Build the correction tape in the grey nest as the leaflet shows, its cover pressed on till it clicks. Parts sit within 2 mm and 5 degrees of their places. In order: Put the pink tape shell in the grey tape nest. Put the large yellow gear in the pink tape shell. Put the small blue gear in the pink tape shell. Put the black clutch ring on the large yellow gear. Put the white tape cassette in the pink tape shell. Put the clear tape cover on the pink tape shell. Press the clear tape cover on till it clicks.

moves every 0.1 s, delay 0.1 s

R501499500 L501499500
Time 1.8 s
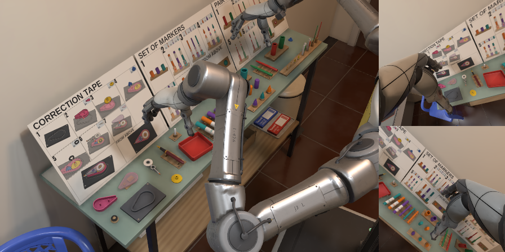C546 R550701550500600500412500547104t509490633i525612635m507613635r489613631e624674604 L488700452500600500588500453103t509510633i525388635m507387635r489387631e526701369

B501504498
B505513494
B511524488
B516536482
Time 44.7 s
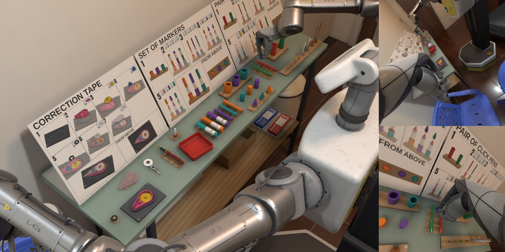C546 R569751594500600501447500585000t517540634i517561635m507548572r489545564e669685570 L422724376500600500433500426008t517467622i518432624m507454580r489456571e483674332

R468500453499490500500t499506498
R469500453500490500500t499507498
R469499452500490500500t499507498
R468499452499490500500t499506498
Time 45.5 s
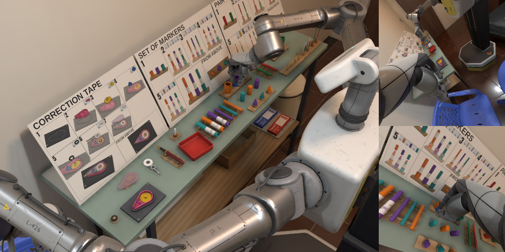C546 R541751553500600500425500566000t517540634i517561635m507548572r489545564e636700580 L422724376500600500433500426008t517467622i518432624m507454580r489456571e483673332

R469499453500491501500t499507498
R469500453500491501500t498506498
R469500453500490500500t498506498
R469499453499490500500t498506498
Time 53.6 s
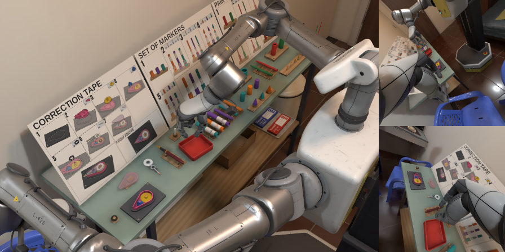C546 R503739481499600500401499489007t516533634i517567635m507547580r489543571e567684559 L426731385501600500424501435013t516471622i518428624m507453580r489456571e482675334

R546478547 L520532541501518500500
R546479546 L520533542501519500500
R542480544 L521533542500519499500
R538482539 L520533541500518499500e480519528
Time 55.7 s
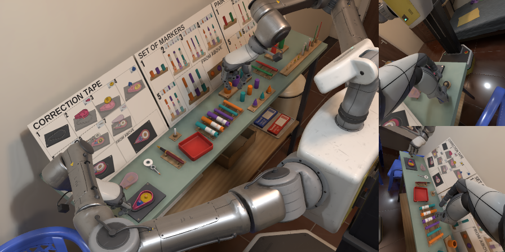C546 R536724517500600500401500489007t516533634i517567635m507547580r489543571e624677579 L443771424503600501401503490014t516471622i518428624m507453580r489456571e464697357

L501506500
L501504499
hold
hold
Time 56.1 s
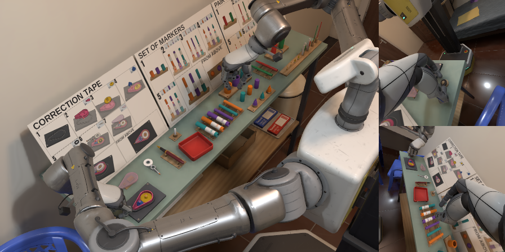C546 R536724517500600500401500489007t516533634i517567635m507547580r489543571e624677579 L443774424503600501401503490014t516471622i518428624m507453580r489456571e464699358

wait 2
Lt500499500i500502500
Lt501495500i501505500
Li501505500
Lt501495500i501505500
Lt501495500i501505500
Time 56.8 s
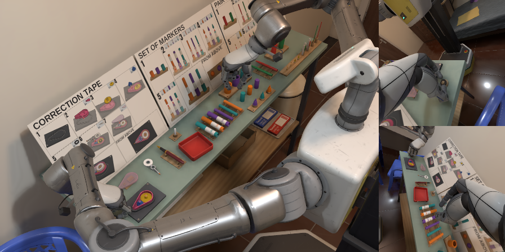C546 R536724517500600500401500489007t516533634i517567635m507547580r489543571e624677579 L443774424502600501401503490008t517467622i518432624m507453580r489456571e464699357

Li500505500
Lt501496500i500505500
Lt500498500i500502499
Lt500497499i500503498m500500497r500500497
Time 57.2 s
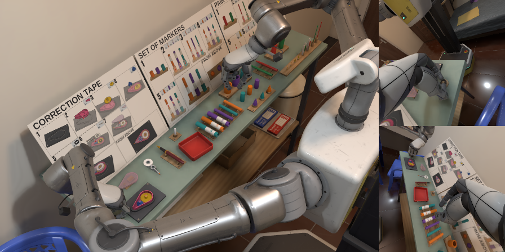C546 R536724517500600500401500489007t516533634i517567635m507547580r489543571e624677579 L443774424502600501401503490003t517464623i519435625m507453580r489456571e464699357

hold
Lm500500496r500500497
Lm500500497r500500497
hold
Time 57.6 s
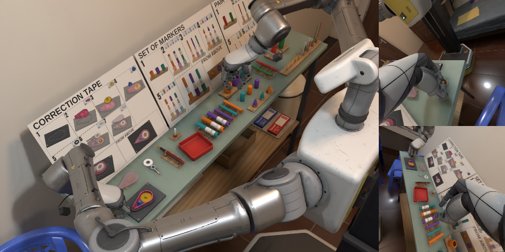C546 R536724517500600500401500489007t516533634i517567635m507547580r489543571e624677579 L443774424502600501401503490003t517464623i518435624m507453577r489456568e464699357

L501498500t500497499m500499498r500499498
L501494500
L502490501
L509486506e498493503
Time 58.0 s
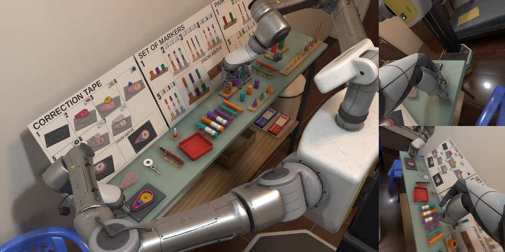C546 R536724517500600500401500489007t516533634i517567635m507547580r489543571e624677579 L443773424503600501401503490004t517464623i518435624m507453574r489456566e464699357

L516484512e498492504
L525488518e498495505
L532493523
L533496525
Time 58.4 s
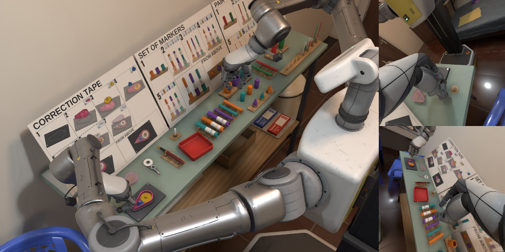C546 R536724517500600500401500489007t516533634i517567635m507547580r489543571e624677579 L449768429502600501401502490004t517464623i518435624m507452574r489455566e464695358

L532498524
L527499520
L522500516
L514502510
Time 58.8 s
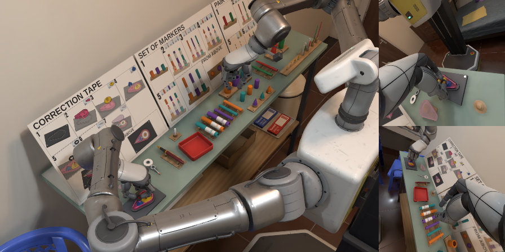C546 R536724517500600500401500489007t516533634i517567635m507547580r489543571e624677579 L462767439502600500401502490004t517464623i518435624m507452574r489455566e463697361

L507504504
hold
L501500500
L501499500
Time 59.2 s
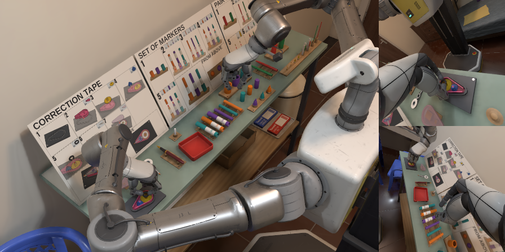C546 R536724517500600500401500489007t516533634i517567635m507547580r489543571e624677579 L466769441502600500401502490004t517464623i518435624m507452574r489455566e462698362

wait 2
L500500500
L500501500
L500502500
L501502500
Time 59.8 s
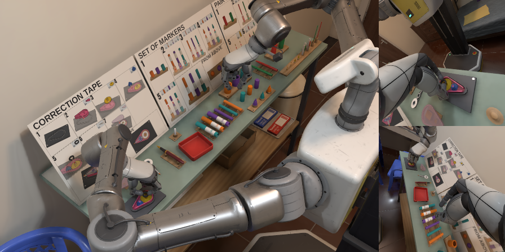C546 R536724517500600500401500489007t516533634i517567635m507547580r489543571e625677579 L466769442502600501401503490004t517464623i518435624m507452574r489455566e462698362

L501502500t499497499
L501502500t499497499
Lt499497499
L501501499t499497499
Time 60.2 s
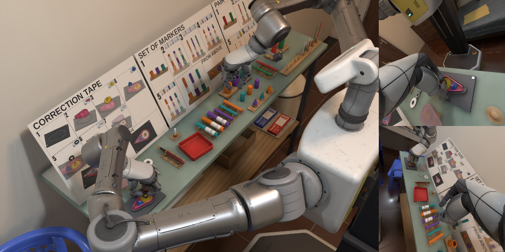C546 R536724517500600500401500489007t516533634i517567635m507547580r489543571e624677579 L466770442502600501401502490004t517464623i518435624m507452574r489455566e462699363

Lt499497499
Lt499497498
Lt499497498
Lt499497499
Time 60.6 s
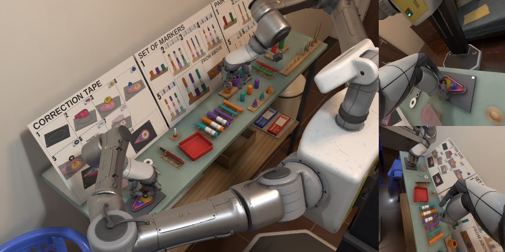C546 R536724517500600500401500489007t516533634i517567635m507547580r489543571e624677579 L466771442502600501401502490004t517464622i519435624m507452574r489455566e462699363

Lt499498499i500502499
Lt500499500i500501500
Lt500501500i500499500
hold
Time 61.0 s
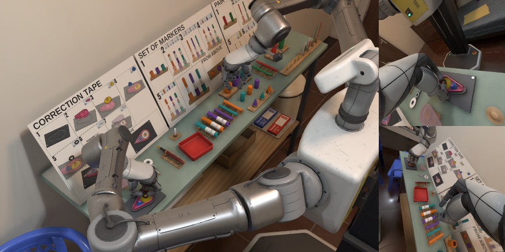C546 R536724517500600500401500489007t516533634i517567635m507547580r489543571e624677579 L466771442502600501401502490004t517464622i519435624m507452574r489455566e462699363

L501499500t500502500i500498500
Lt499504500i499495500m500500502r500501502
Lm500501504r500501504
Lt500502500m500500502r500501504
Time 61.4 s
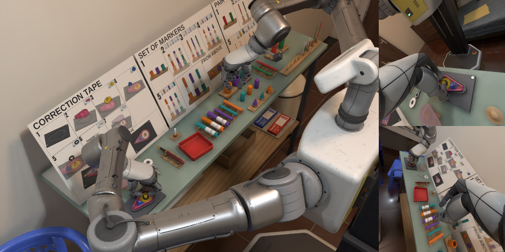C546 R536724517500600500401500489007t516533634i517567635m507547580r489543571e624677579 L466771442502600501401502490007t517466622i518433624m507452574r489456566e462699363

Lm499500502r500500503
Lm499500502r500500502
L501498500
L501492500m500500502
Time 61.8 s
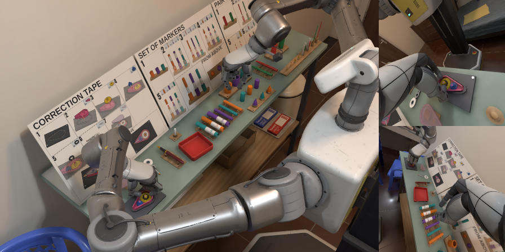C546 R536724517500600500401500489007t516533634i517567635m507547580r489543571e624677579 L466771442502600501401502490010t517468622i518430624m506453578r489456571e462699363

L501486502500499500500e499492503
L502485512500493500500
L503488526500485500500m500500501
L504493538500478500500
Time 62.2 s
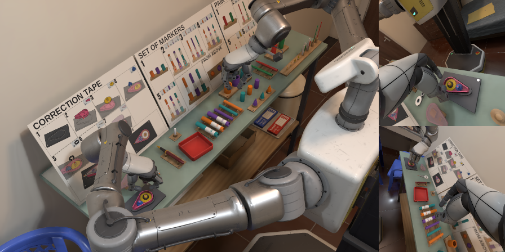C546 R536724517500600500401500489007t516533634i517567635m507547580r489543571e624677579 L466766446502600501402502482011t517468622i518429624m507453579r489457571e462696363

L504496545500474500500
L504498545501474500500
R502499499 L504500542501475500500e496501517
L505501536501479500500
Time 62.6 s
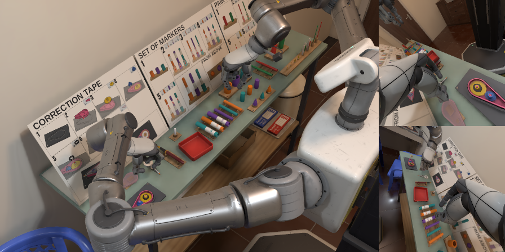C546 R536724517500600500401500489007t516533634i517567635m507547580r489543571e624677579 L467765464503600500415502448010t517468622i518429624m507453580r489457571e460698370

L504501528502483500500
L502504517502489501500
L501506508501495501500
L501505502
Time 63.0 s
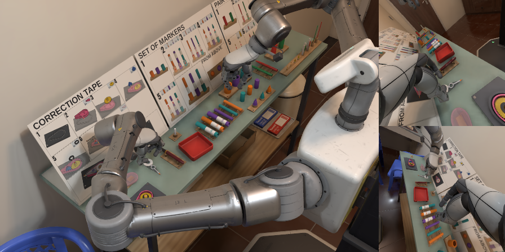C546 R536724517500600500401500489007t516533634i517567635m507547580r489543571e625677579 L468766475502600501428502431010t517468622i518429624m507453580r489457571e459698375

hold
hold
hold
L500504500
L500509499501499500500t500497500i501504499m500500499r500500499
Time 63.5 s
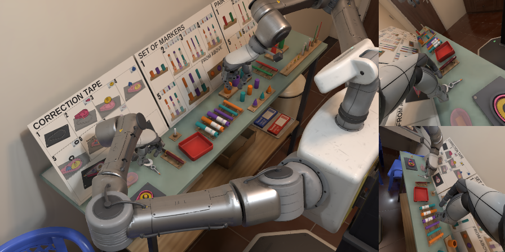C546 R536724517500600500401500489007t516533634i517567635m507547580r489543571e625677579 L468768475502600502428503431010t517468622i518429624m507453580r489457571e459699375

L500511499t500499500i500502500m500499500r500500501
L500511498t500499500r500500501
L501510499t500497499i500503499m500500498r500500498
L501509500t500499500i500501500m500500501r500500499
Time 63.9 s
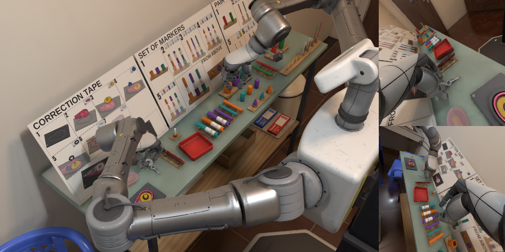C546 R536724517500600500401500489007t516533634i517567635m507547580r489543571e625677579 L467772475502600502429503430008t517467622i518431624m507453580r489457572e459702375

L501507500t500498500i500503499m500500499r500500498
L500505499t500501501i500500501m500500502r500500502
hold
hold
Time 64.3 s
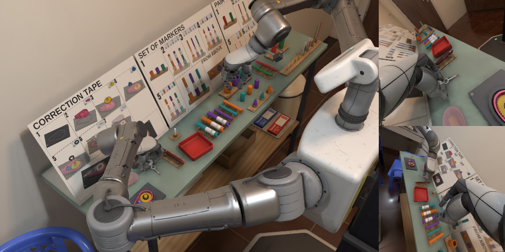C546 R536724517500600500401500489007t516533634i517567635m507547580r489543571e625677579 L467776475502600502429503430006t517465622i518433623m507453579r489457570e459704375

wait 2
L501499500
Lt501496500i501504500
Lt501495500i501506500
Lt501495500
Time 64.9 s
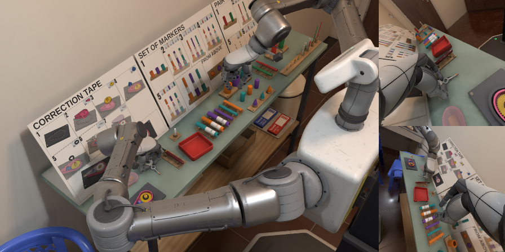C546 R536724517500600500401500489007t516533634i517567635m507547580r489543571e625677579 L467776475502600502429503430004t517464623i519434624m507453580r489457572e459704375

Lt501495500i500506500
Lt501495500i500506500
Lt500499500i500502499
Lt501496498i501504497m500500498r500500498
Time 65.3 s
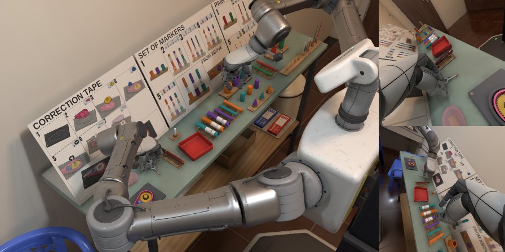C546 R536724517500600500401500489007t516533634i517567635m507547580r489543571e625677579 L467776475502600502429503430000t518461623i519439626m507453580r489457572e459704375

Lt501494497i501505496m500500496r500500497
Lt501493497i501506497r500500497
Lt501493498m500500497r500500497
Lt501493498m500500497r500500497
